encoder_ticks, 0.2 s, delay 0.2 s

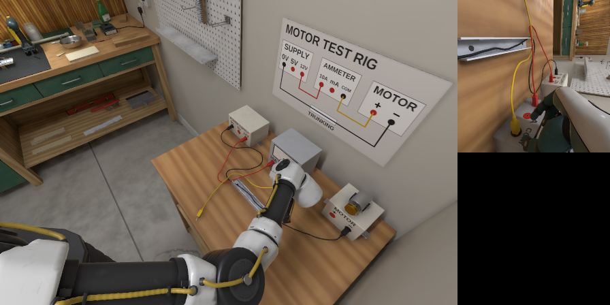R joints 10 55 62 94 -45 -117, 469 -630 78, 55 -43 -71, 54 84 -9, 16, tips 15 25 124, 15 69 125, 6 43 74, -10 40 66, -21 39 60. Torso joints 441. Base. Camera -10 -477 767, 64 7 -76, 8 -100 -3
2160,2675,2748,3116,1540,717,16,15,25,124,15,69,125,6,43,74,-10,40,66,-21,39,60,441,0,0,2048

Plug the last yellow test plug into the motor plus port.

2214,2633,2737,3053,1517,728,16,16,25,125,15,69,126,6,43,74,-10,40,66,-21,39,60,441,-11,-7,2038
